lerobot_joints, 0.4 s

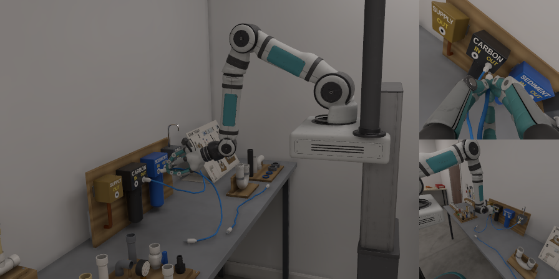R joints 3 53 120 -17 -62 116, 681 36 244, 91 21 -36, 7 -93 -37, 3, tips 0 -7 145, 8 -1 144, 5 9 145, -5 10 145, -10 -5 146. Torso joints 937. Base. Camera -102 1436 711, 39 -90 -22, -92 -39 -4
{"j1.pos": 2.7, "j2.pos": 53.3, "j3.pos": 120.0, "j4.pos": -16.8, "j5.pos": -62.5, "j6.pos": 115.7, "grip.pos": 2, "thumb_x.pos": 0.0, "thumb_y.pos": -6.8, "thumb_z.pos": 144.6, "index_x.pos": 7.8, "index_y.pos": -0.8, "index_z.pos": 144.3, "middle_x.pos": 4.6, "middle_y.pos": 8.7, "middle_z.pos": 144.6, "ring_x.pos": -5.4, "ring_y.pos": 10.2, "ring_z.pos": 144.8, "little_x.pos": -10.0, "little_y.pos": -4.6, "little_z.pos": 145.8, "t1.pos": 936.9, "forward.pos": 0.0, "left.pos": 0.0, "turn_left.pos": 0.0}

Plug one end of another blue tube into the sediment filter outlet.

{"j1.pos": 11.6, "j2.pos": 64.2, "j3.pos": 112.8, "j4.pos": -16.0, "j5.pos": -74.3, "j6.pos": 118.3, "grip.pos": 34, "thumb_x.pos": 0.0, "thumb_y.pos": 30.2, "thumb_z.pos": 105.6, "index_x.pos": -37.2, "index_y.pos": 12.2, "index_z.pos": 82.3, "middle_x.pos": -21.5, "middle_y.pos": -30.2, "middle_z.pos": 83.6, "ring_x.pos": 21.5, "ring_y.pos": -29.8, "ring_z.pos": 83.9, "little_x.pos": 36.0, "little_y.pos": 12.5, "little_z.pos": 81.8, "t1.pos": 936.9, "forward.pos": 0.0, "left.pos": 0.0, "turn_left.pos": 0.0}
